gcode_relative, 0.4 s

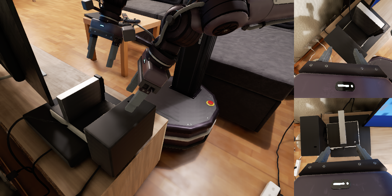R 444 -141 266, 46 1 -89, 4 -100 0, 85. L 518 66 256, 31 -37 -87, -77 -64 0, 70. Camera 772 286 531, -64 -43 -64, -59 80 6

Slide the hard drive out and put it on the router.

M2
